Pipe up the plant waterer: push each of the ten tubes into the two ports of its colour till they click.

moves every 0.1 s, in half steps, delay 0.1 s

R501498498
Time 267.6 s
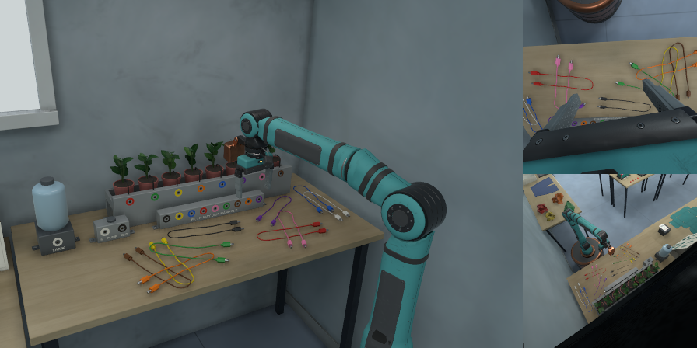C524 R503665590500600500423500436110

E501510
E504535
E508569
E512600
E513618
E513616
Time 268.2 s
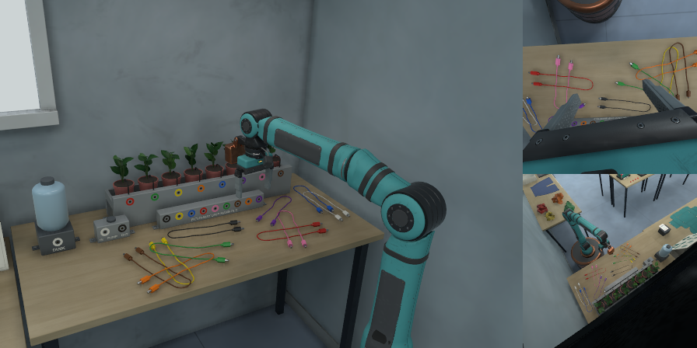C524 R503665590500600500423500436110

E511595
E507560
hold
hold
hold
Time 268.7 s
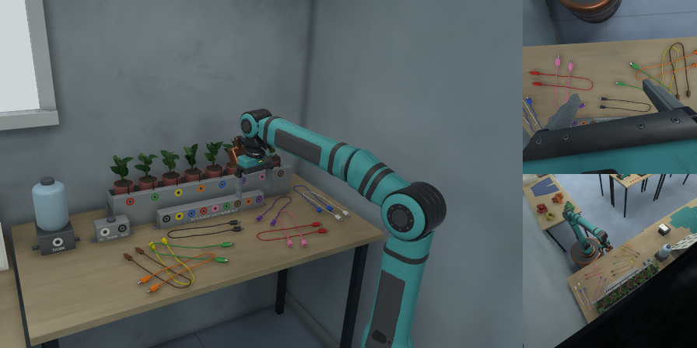C524 R503665590500600500423500436110

hold
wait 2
R515496507503498503500
R530496517508496506500
R560494540516492516500
R588492560523490522500
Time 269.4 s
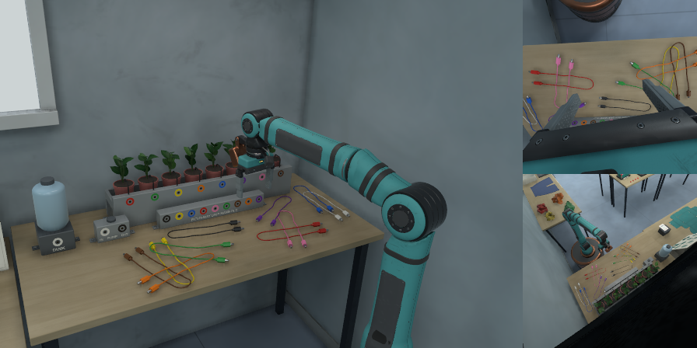C524 R504665591499600501424500435110

R613488577530486529500
R629486587536484532500
R632486590537484534500
R632486591534484534500
R632486590531484532500
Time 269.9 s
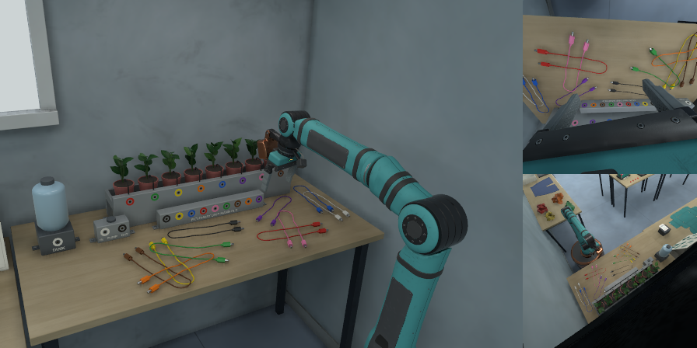C524 R524663605480596518430499428110

R634484589530486529500
R636486588527488527500
R640484589522490523500
R644486589518492519500
R647486590514494514500
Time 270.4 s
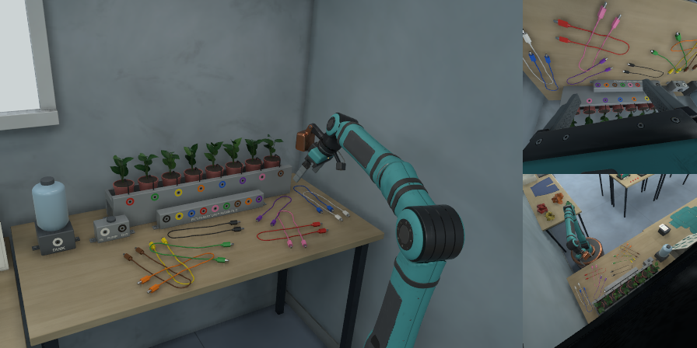C524 R550661623458585532438499422110

R648488591511496511500
R647486589510496510500
R642488586509496508500
R634488580508496507500
R611490565505498506500
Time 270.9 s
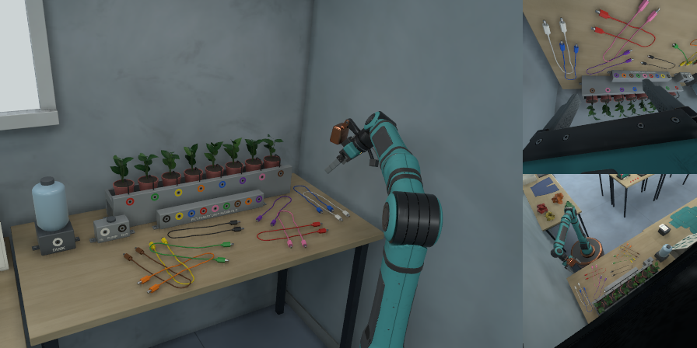C524 R579659641449578536441500419110

R583494547503498505500
R550494529
hold
hold
hold
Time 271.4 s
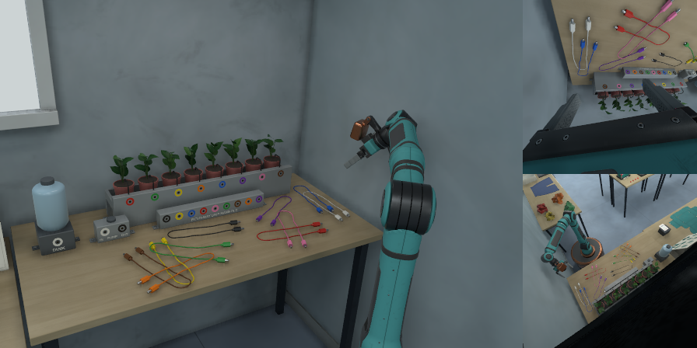C524 R595658650446576537443499418110

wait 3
R499496496
R500496493
hold
hold
R500496497
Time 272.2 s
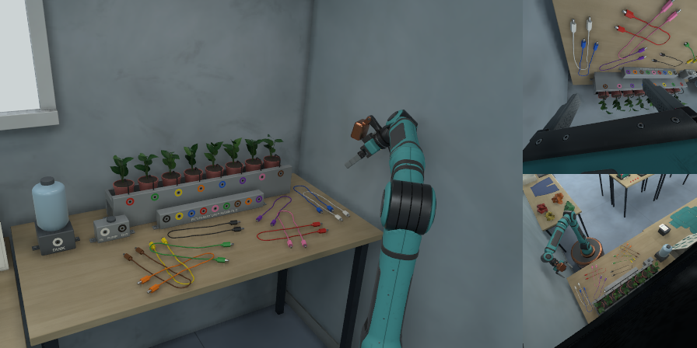C524 R595658650446576537442500418110

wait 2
R485502496501508502460
R469510495500518500460
R434526490500538500460
R407538490500556500460
R385548486502568499461
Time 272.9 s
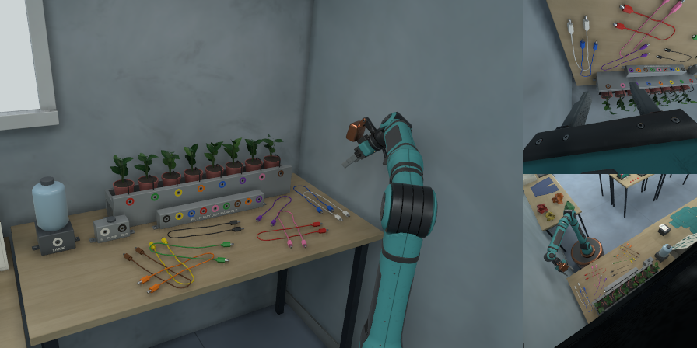C524 R589660650451576543433499425058

R379550484501572499500
R384550483501572498500
R392546484502568501500
R397542484502564501500
R400540485502560501500
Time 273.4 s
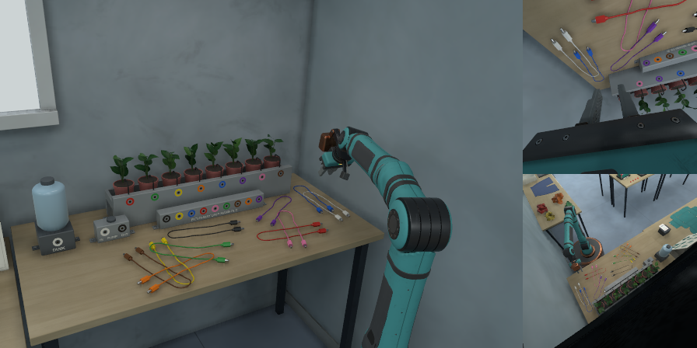C524 R567671648477576560406500465029

R402540484502558501500
R403540485502558500500
R404540482502560500500
R397544482500564500500
R390546480500570502500
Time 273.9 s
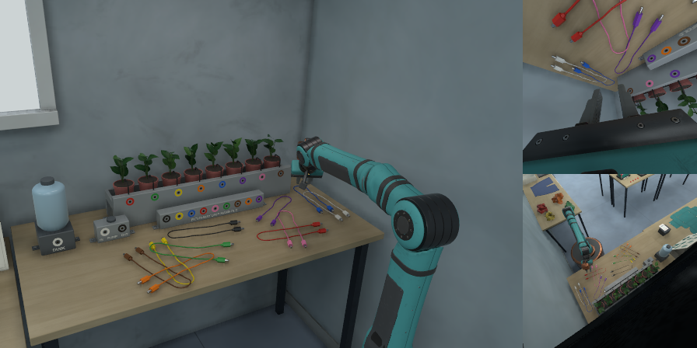C524 R548679645503576565400500504029

R378554476500578502500
R365558473500584500500
R356562469500588500500
R352564467500590500500
R350566463500592500500
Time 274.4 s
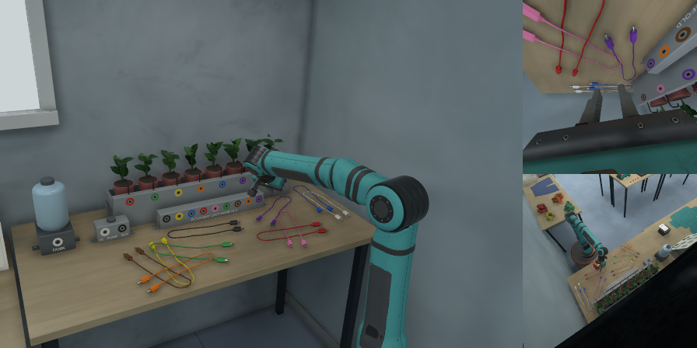C524 R522690640535576554416500555029

R350568462500592500500
R358574464499586501500
R373582469499576502500
R411578477497556501500
R449566486497534501500
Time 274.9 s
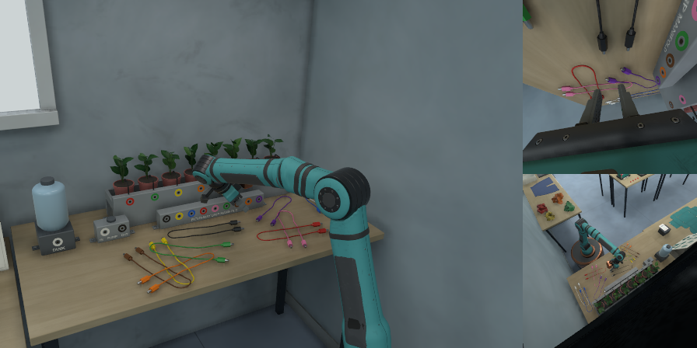C524 R494705634559576527460499591029

R481544493
hold
hold
hold
hold
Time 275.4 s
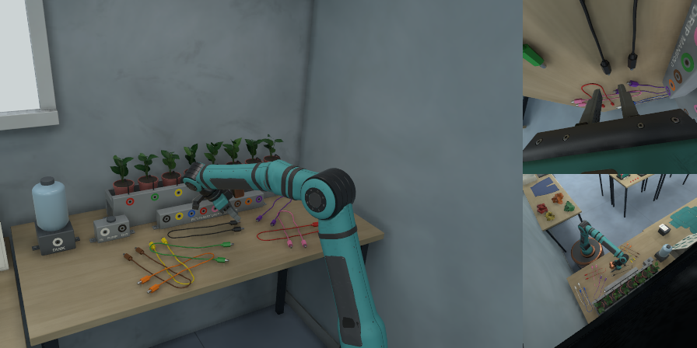C524 R490712633561577520469500595029

hold
hold
hold
R504498501
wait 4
R501504498
R501514498
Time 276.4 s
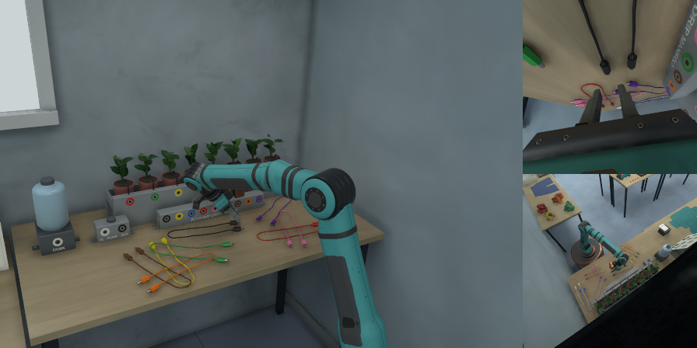C524 R490712633561577520469500595029

R501530498
R503544499
R503552499
R503554499
R501542498
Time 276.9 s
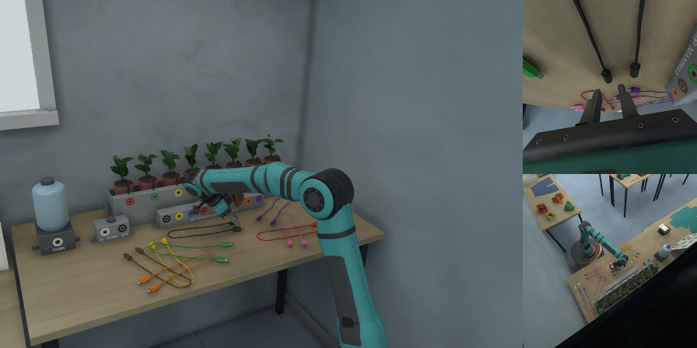C524 R490719633561577520469500595029

R501532498
hold
hold
R502500501
hold
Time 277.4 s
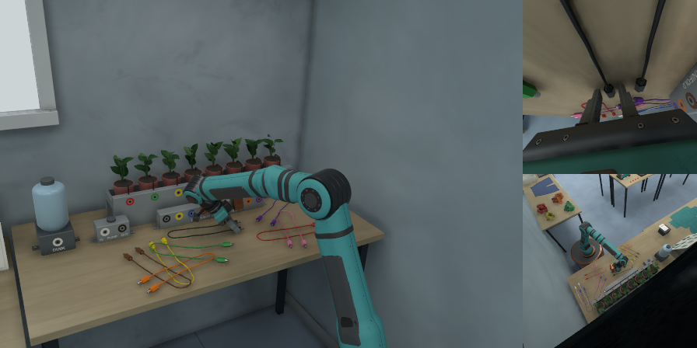C524 R490725633561577520469500595029

hold
R502498501500500500471
hold
R501498498
hold
R501488498
R503472499
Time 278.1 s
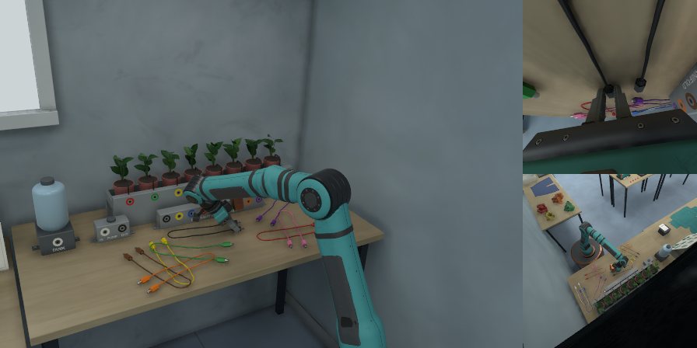C524 R490725633561577520469500595016

R500440500501498498500
R498398499501494498500
R492360499502484494500
R485330499505472491500
R479316499507462487500
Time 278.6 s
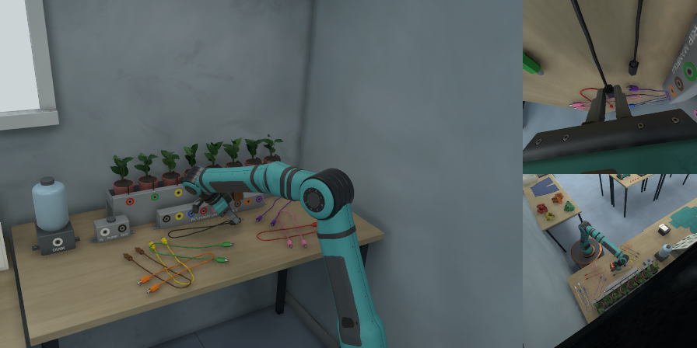C524 R489713633561576522467500594016

R474310500508454486500
R471306500509450485500
R468306501511446483500
R465304499512444484500
R464306498516442485500
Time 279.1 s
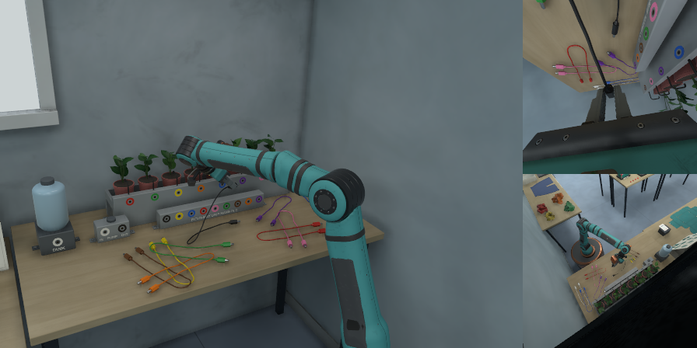C524 R485680633559570540444500583016

R460306497517442486500
R458306494520440486500
R454306492521438488500
R453304490522436489500
R453304488523436491500
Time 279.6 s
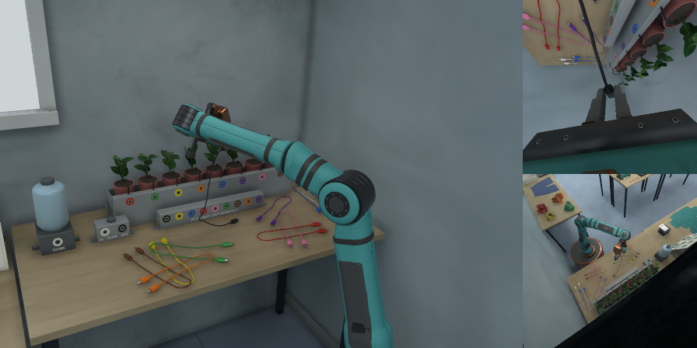C524 R476639632542558570414500552016

R452304488525436492500
R450304487526438494500
R448304486526438496500
R443306481526436499500
R436312472527434503500
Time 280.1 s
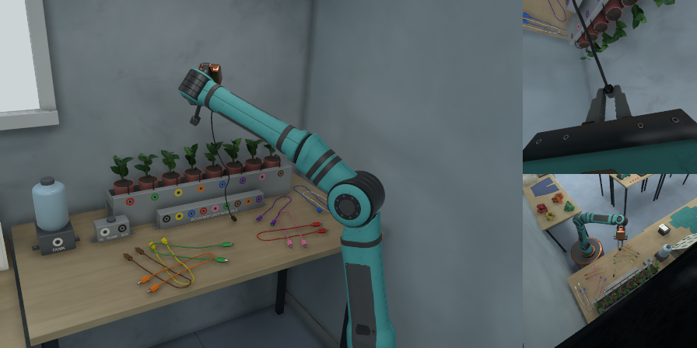C524 R466601630511545589401501512016

R418334451524436503500
R394368423522440505500
R370414400518446504500
R354456382511452505500
R350486373507456504500
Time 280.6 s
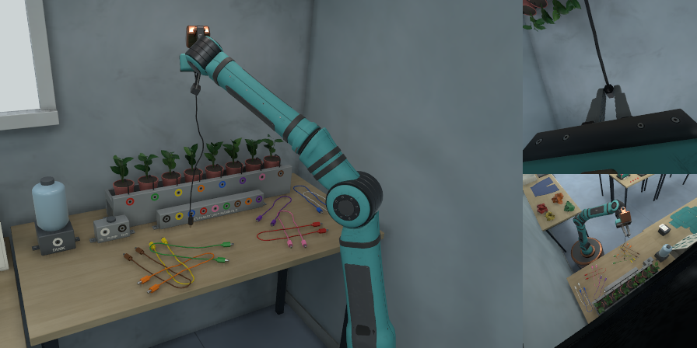C524 R449571620474531591404501472016

R348500368505460504500
R348506366505462504500
R349506366505462504500
R349508367504462505500
R350508366505462503500
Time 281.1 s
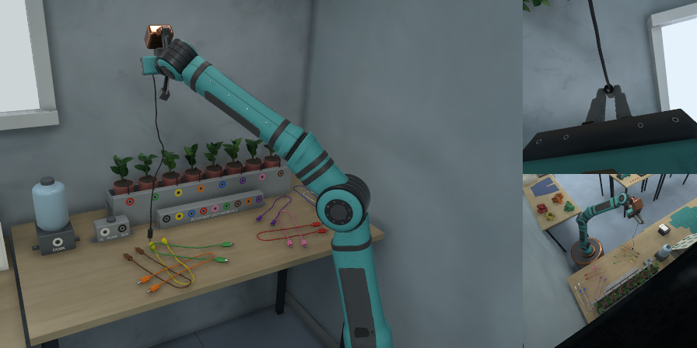C524 R419570595450527582415500448016

R351508364505462503500
R350508363505462504500
R355506368503462505500
R361506374503464506500
R382506391501470504500
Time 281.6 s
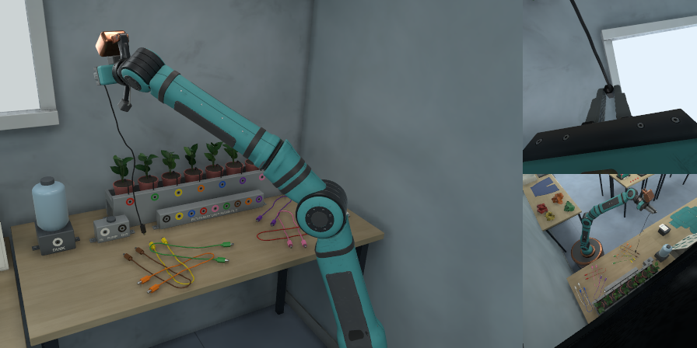C524 R390572569431523568430501429016

R410504417501478504500
R443502446501484502500
R474500472
R493496488501496502500
hold
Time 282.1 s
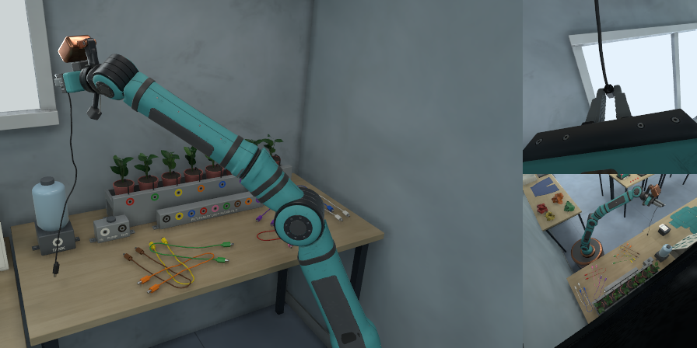C524 R372573554421521557441501419016

hold
R502498499
hold
hold
hold
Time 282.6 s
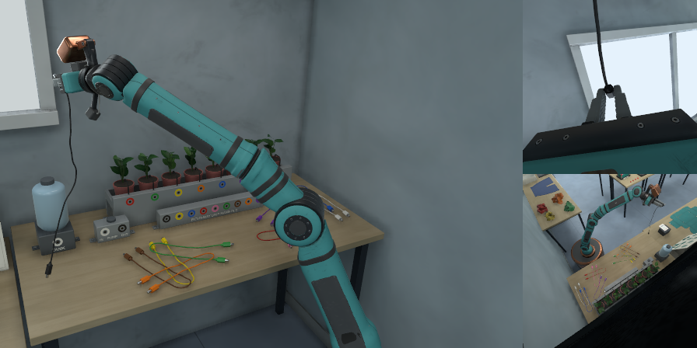C524 R372573553420521557442500419016

hold
hold
hold
hold
hold
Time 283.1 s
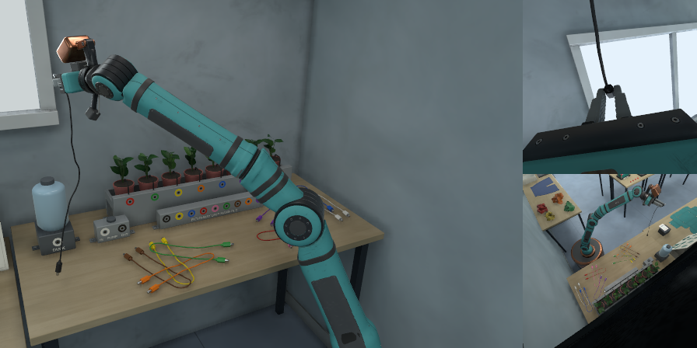C524 R372573553421521557442500419016

hold
hold
hold
hold
hold
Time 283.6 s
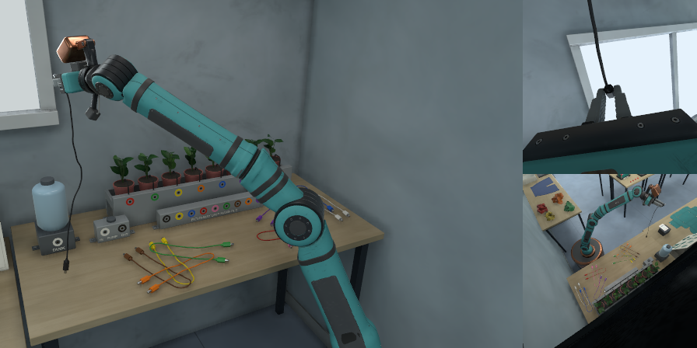C524 R372573553421521557442500419016

hold
hold
hold
hold
hold
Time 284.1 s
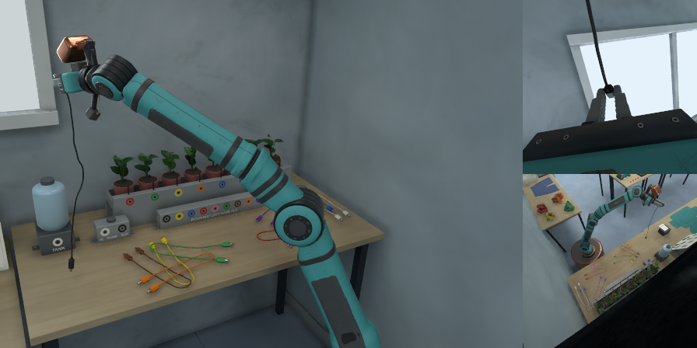C524 R372573553421521557442500419016

hold
hold
hold
hold
hold
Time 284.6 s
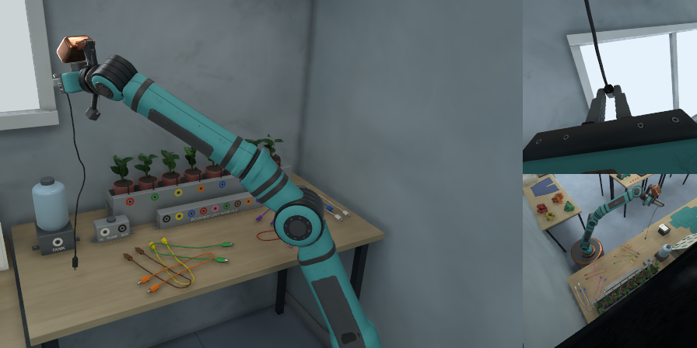C524 R372573553421521557442500419016

hold
hold
hold
hold
hold
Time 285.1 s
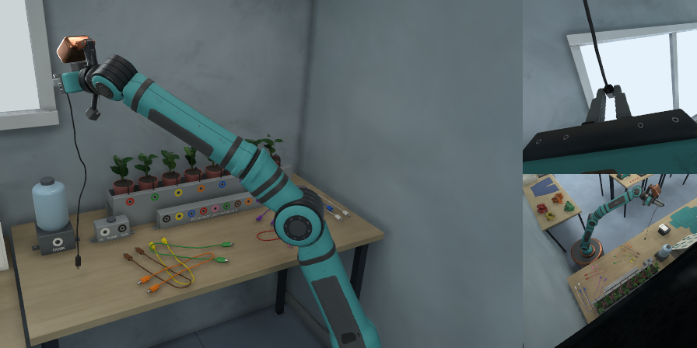C524 R372573553421521557442500419016

hold
hold
hold
hold
hold
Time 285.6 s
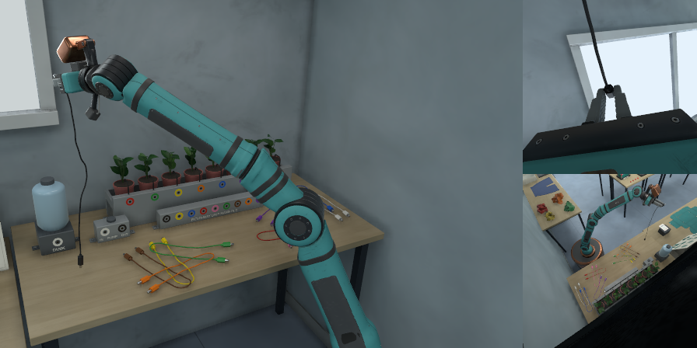C524 R372573553421521557442500419016

hold
hold
hold
hold
hold
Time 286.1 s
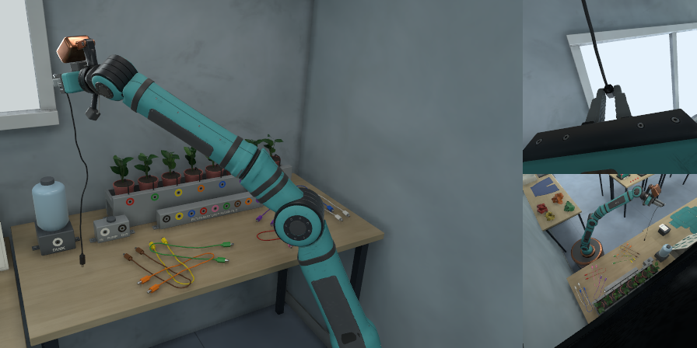C524 R372573553421521557442500419016

hold
hold
hold
hold
hold
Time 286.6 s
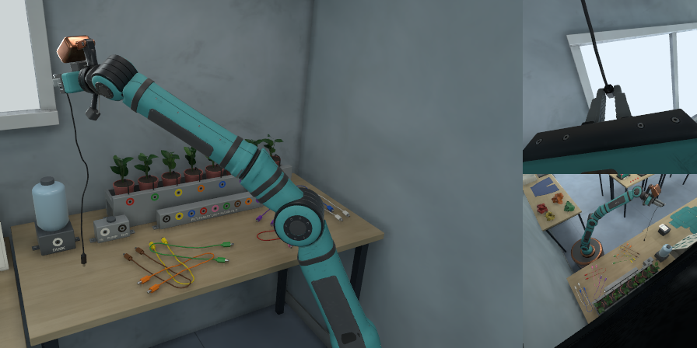C524 R372573553421521557442500419016

hold
hold
hold
hold
hold
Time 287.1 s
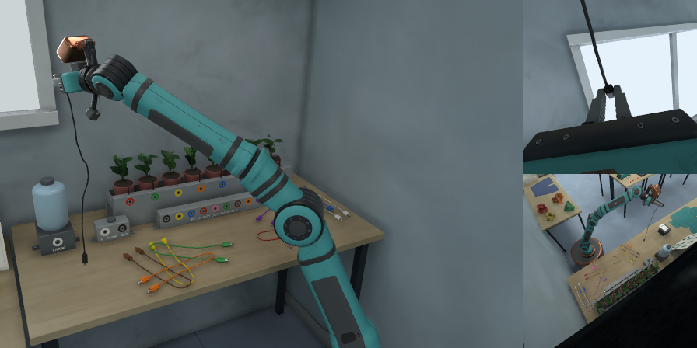C524 R372573553421521557442500419016

hold
hold
hold
hold
hold
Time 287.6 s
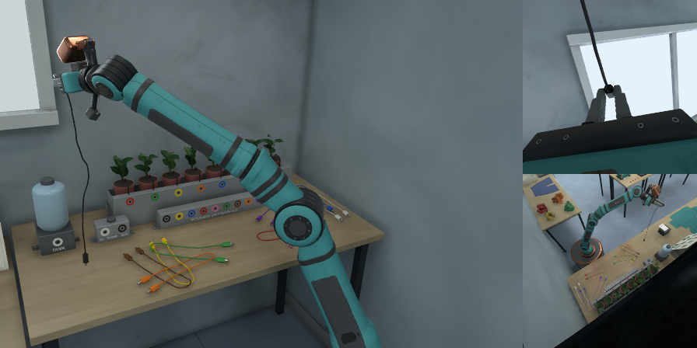C524 R372573553421521557442500419016

hold
R496510498499500498500
R485526493497500500500
R465558486495500496500
R445586478494500495500
R427614471494500492500
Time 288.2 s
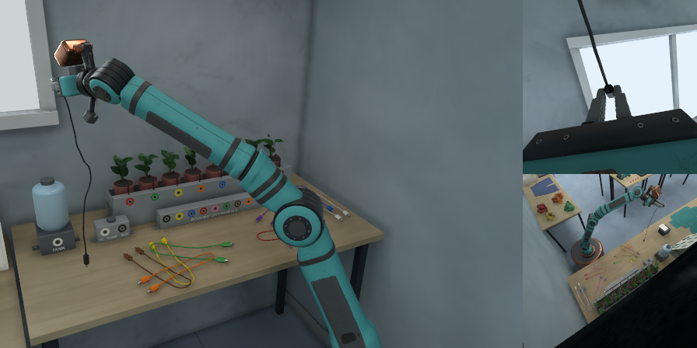C524 R370577552421522557442500419016

R416630469493500490500
R412638467492500489500
R414640466492502489500
R419648470491502487500
R427652474489504485500
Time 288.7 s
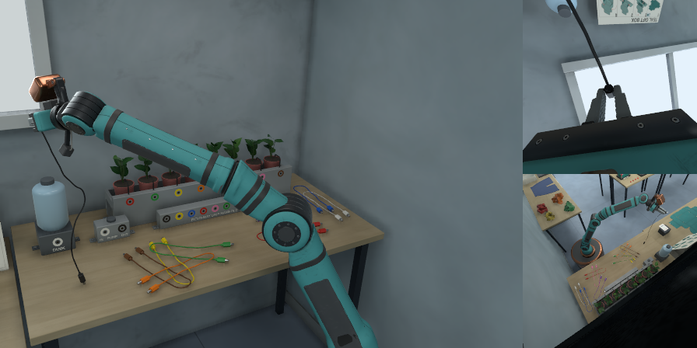C524 R353602546423530556442500419016

R441658481487506482500
R452664486486508481500
R464670492484510479500
R475672497483510481500
R492670509481512479500
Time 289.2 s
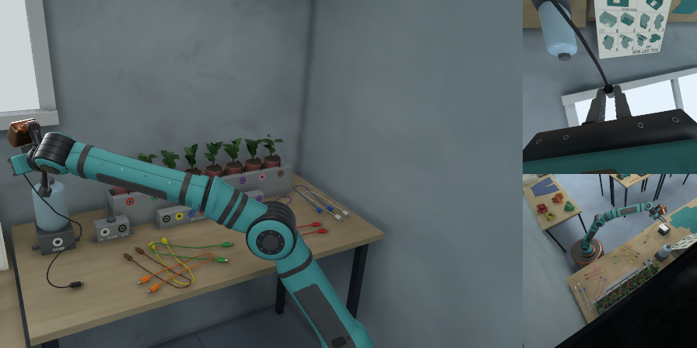C524 R341634543429543556438500421016

R510668522481514480500
R543652548482516479500
R570632569484518482500
R598606587485518484500
R614590596488518487500
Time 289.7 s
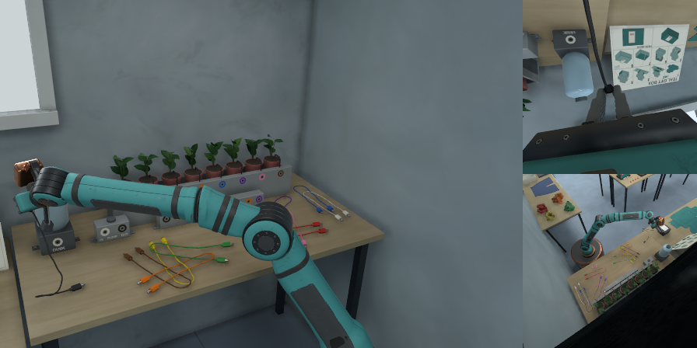C524 R343666548441558556431500428016

R619580602487518487500
R623576603488518489500
R622576603488518489500
R624576605488520490500
R622576603488520490500
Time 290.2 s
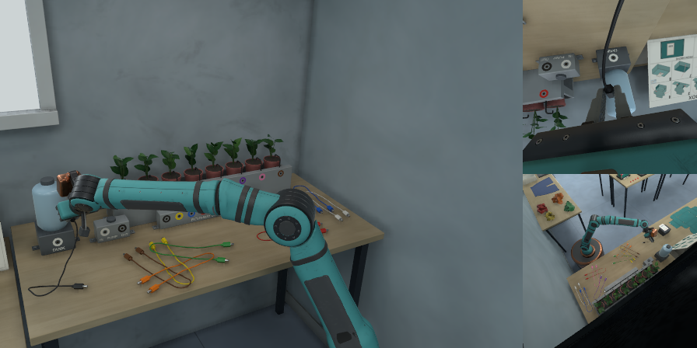C524 R365684568453567557423500436016

R622576603487518490500
R614582604489518492500
R605586605489516492500
R575596601490514493500
R544600592
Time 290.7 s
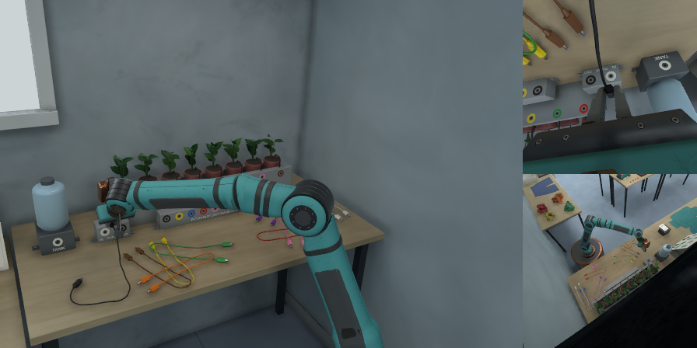C524 R388700589464574556416500446016

R517586569497506498500
R500564547
R498534524
hold
R500502504500500500500
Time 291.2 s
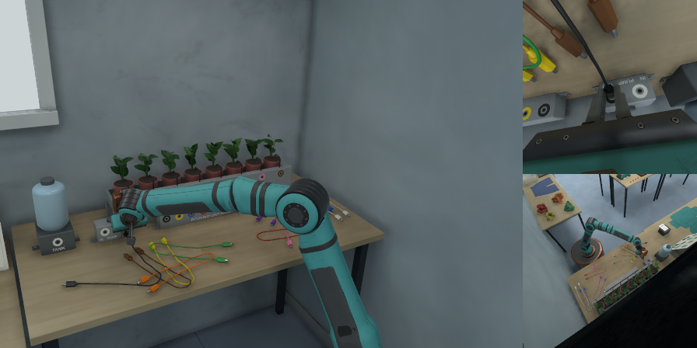C524 R392716602468577555413500450016

hold
hold
hold
R499496506
R496496511
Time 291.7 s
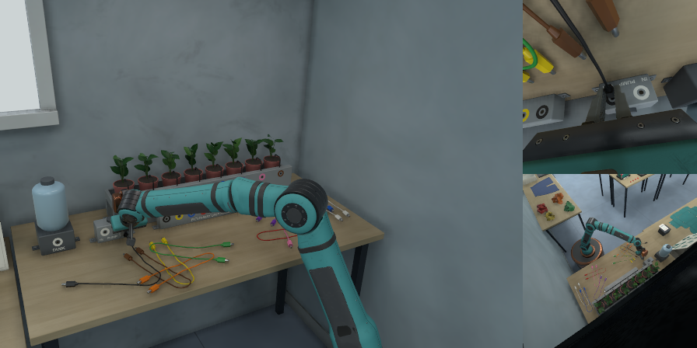C524 R392717603468577555413500450016

R494496518
R491496520
R491496525502500501500
R489496528503500502500
R487498531505500503500
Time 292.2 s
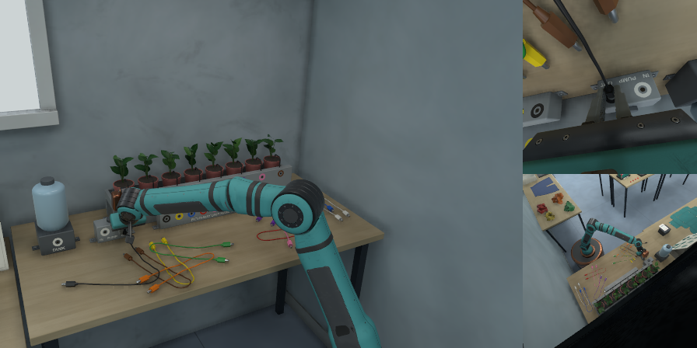C524 R391717606468577555413500450016

R486498536507500504500
R488498532
R489498528
R496498511502500504500
R498498499501500503500
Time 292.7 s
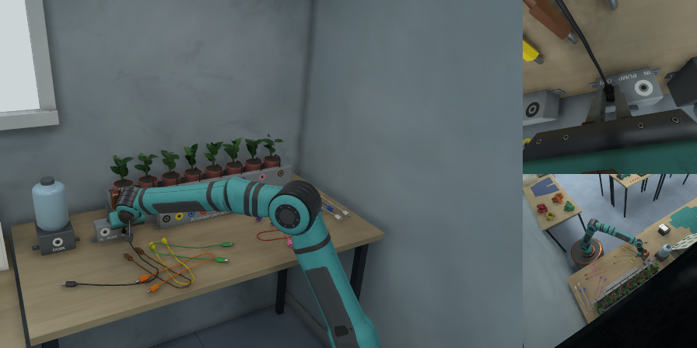C524 R389717608468577556413500450016

R499496497499500502500
R501496498
hold
hold
R501498503502500501500
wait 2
